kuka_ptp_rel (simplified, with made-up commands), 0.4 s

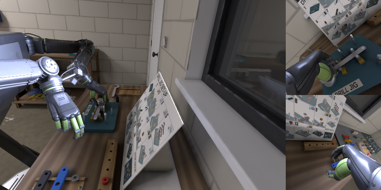R joints 106 56 -109 126 -119 96 -66, 439 -273 124, 0 0 -100, 71 -70 0, 47, tips 15 16 124, 24 78 125, 6 78 126, -10 40 66, -22 39 59. L joints 88 25 -102 114 44 -81 94, 467 36 51, 1 2 -100, -100 3 -1, 10, tips 15 -34 124, 22 -59 125, 6 -59 124, -10 -43 56, -22 -42 51. Torso joints 421. Base. Camera 638 -717 478, 7 90 -43, 100 -5 6

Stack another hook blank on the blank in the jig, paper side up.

L: PTP_REL {A1 -0.02, A2 0.06, A3 0.02, A4 0.13, A5 -0.03, A6 -0.07, A7 0.04}
L: GRIP(15.2)
L: SET_thumb({thumb_x -5.5, thumb_y 35.6, thumb_z 15.3})
L: SET_index({index_x 1.7, index_y -20.9, index_z 7.9})
L: SET_middle({middle_x 0.3, middle_y -18.1, middle_z 7.1})
